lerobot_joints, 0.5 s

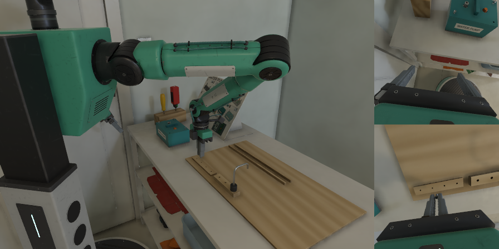R joints 22 94 -68 133 -122 56 -78, 275 -430 73, -1 1 -100, -79 -62 0, 8. L joints 14 23 -43 124 27 -84 3, 450 35 96, 33 -41 -85, -78 -62 0, 110. Torso joints 709. Base. Camera -644 -570 610, 90 19 -40, 20 -98 -3
{"right_j1.pos": 22.5, "right_j2.pos": 94.2, "right_j3.pos": -68.5, "right_j4.pos": 133.4, "right_j5.pos": -121.9, "right_j6.pos": 55.5, "right_j7.pos": -77.8, "right_grip.pos": 7, "left_j1.pos": 13.9, "left_j2.pos": 23.0, "left_j3.pos": -42.7, "left_j4.pos": 124.0, "left_j5.pos": 27.3, "left_j6.pos": -84.0, "left_j7.pos": 2.9, "left_grip.pos": 100, "t1.pos": 708.5, "forward.pos": 0.0, "left.pos": 0.0, "turn_left.pos": 0.0}

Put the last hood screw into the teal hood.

{"right_j1.pos": 36.7, "right_j2.pos": 69.1, "right_j3.pos": -62.7, "right_j4.pos": 130.0, "right_j5.pos": -118.0, "right_j6.pos": 83.5, "right_j7.pos": -70.4, "right_grip.pos": 0, "left_j1.pos": 13.9, "left_j2.pos": 23.0, "left_j3.pos": -42.7, "left_j4.pos": 124.0, "left_j5.pos": 27.3, "left_j6.pos": -84.0, "left_j7.pos": 2.9, "left_grip.pos": 100, "t1.pos": 708.5, "forward.pos": 0.0, "left.pos": 0.0, "turn_left.pos": 0.0}
